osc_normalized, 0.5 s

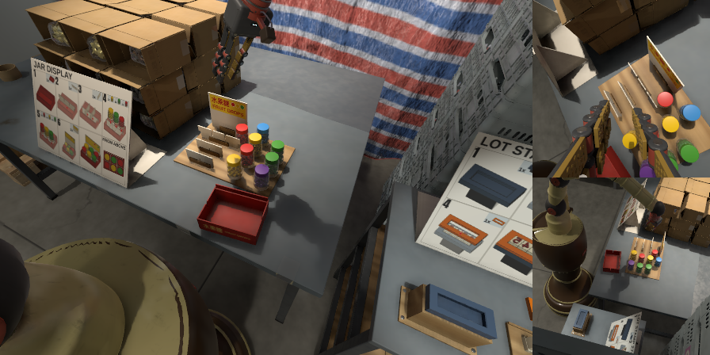R 620 195 324, -10 42 -90, 91 -32 -25, 30. Base. Camera 136 -225 632, 57 33 -76, 54 -84 4

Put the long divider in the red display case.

[0.197, 0.330, -0.005, -0.045, -0.306, 0.626, 0.55, 0.000, 0.000, 0.000]
